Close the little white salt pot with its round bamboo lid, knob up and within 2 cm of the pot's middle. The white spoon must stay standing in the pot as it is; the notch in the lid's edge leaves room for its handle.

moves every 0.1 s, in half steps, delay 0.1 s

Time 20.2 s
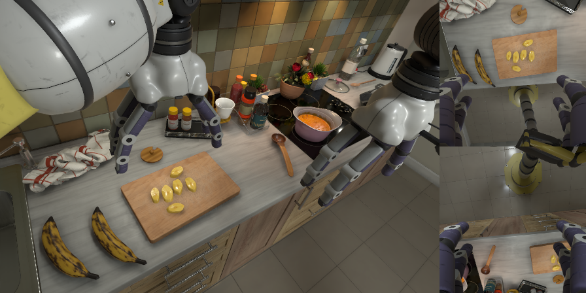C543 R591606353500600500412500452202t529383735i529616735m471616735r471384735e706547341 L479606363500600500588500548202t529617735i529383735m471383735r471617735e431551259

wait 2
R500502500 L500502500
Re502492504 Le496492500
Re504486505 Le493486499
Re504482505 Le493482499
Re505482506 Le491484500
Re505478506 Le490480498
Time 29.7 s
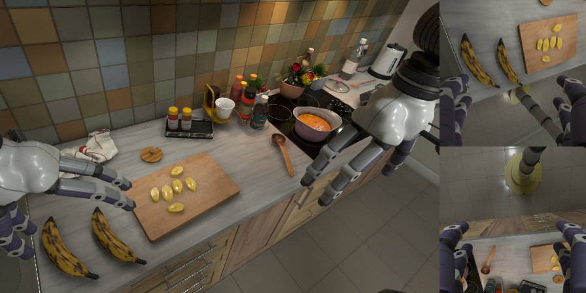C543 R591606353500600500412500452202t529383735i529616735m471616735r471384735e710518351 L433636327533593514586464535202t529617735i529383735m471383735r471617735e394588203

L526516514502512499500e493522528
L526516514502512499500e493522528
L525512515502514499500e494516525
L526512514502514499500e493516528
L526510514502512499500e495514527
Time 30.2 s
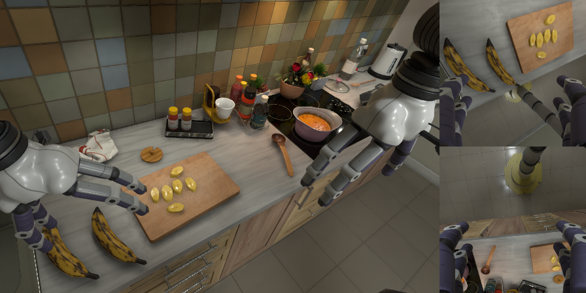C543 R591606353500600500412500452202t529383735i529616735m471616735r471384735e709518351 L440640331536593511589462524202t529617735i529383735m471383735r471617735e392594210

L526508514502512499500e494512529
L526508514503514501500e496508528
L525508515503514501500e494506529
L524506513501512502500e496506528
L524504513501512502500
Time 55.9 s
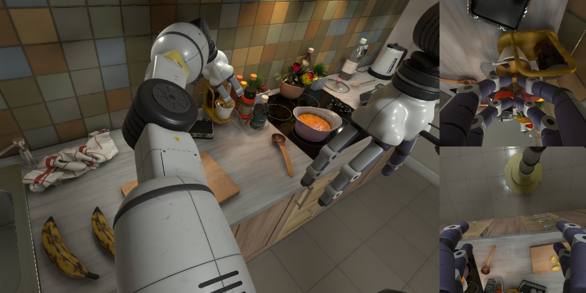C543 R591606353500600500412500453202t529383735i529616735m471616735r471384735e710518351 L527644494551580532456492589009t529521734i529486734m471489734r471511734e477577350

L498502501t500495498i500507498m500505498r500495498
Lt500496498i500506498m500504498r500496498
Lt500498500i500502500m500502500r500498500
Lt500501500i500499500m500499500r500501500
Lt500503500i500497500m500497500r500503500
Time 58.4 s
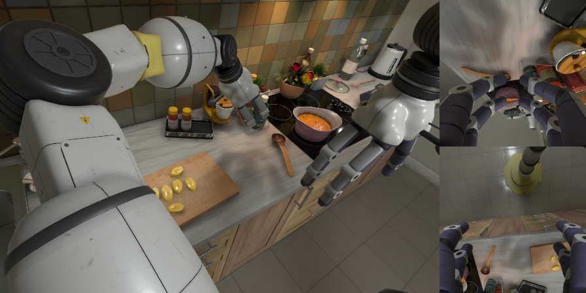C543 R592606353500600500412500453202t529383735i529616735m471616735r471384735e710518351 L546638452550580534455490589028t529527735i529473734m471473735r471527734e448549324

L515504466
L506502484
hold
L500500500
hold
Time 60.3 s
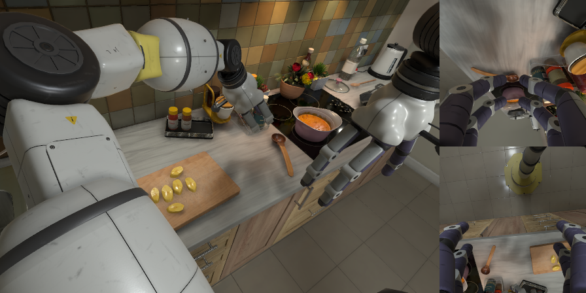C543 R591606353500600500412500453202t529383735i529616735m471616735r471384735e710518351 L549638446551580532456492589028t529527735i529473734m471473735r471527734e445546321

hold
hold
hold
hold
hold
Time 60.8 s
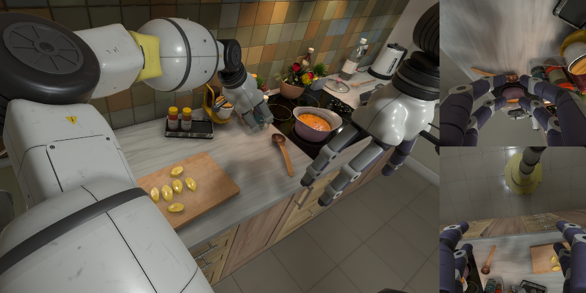C543 R591606353500600500412500453202t529383735i529616735m471616735r471384735e710518351 L549638446551580532456492589028t529527735i529473734m471473735r471527734e445546321

done
